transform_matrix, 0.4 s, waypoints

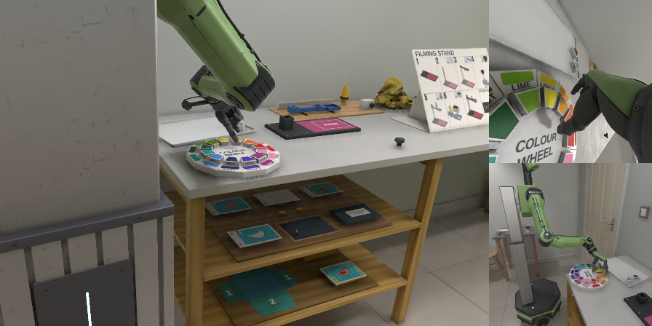R 405 -573 56, -28 -41 -87, 83 -56 0, 51, tips 15 2 125, 15 92 126, 6 44 73, -10 40 65. Base. Camera -703 92 488, 78 -49 -38, -51 -86 6
matrix: 0.481 0.830 -0.282 0.405 0.720 -0.558 -0.412 -0.573 -0.499 -0.005 -0.866 0.056; gripper: 0.051; thumb: 0.015 0.002 0.125; index: 0.015 0.092 0.126; middle: 0.006 0.044 0.073; ring: -0.010 0.040 0.065
base: 0.000 0.000 0.000

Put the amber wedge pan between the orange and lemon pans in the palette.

matrix: 0.344 0.867 -0.361 0.368 0.689 -0.494 -0.530 -0.550 -0.638 -0.066 -0.767 0.112; gripper: 0.055; thumb: 0.015 -0.001 0.124; index: 0.016 0.094 0.125; middle: 0.006 0.044 0.074; ring: -0.010 0.040 0.066
base: 0.000 0.000 0.001
